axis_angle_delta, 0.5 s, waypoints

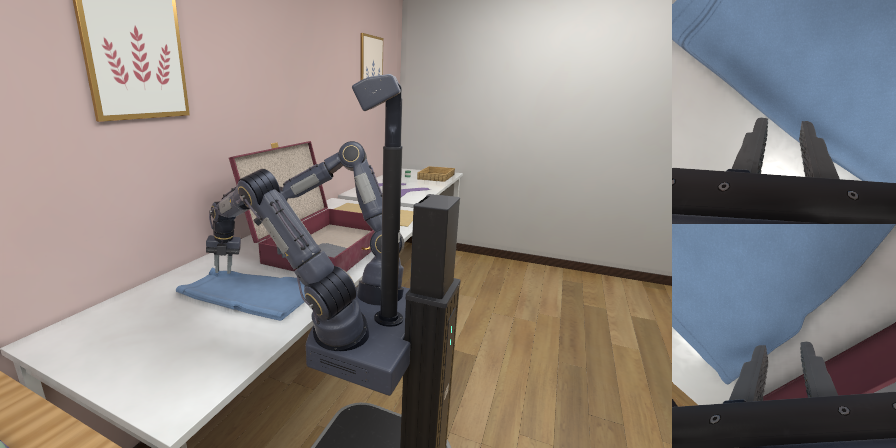R 469 -128 913, 0 -1 -100, 87 -49 1, 31. L 571 87 909, 15 0 -99, -81 -57 -13, 30. Base. Camera -434 1040 1501, 47 -83 -31, -87 -49 -2

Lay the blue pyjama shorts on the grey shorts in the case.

right position: 0.3 0.3 0.4; rotation: 0.02 0.03 1.00 5.4
left position: -1.6 2.5 0.3; rotation: 0.12 0.40 -0.91 7.1
base: 0.0 0.0 0.0
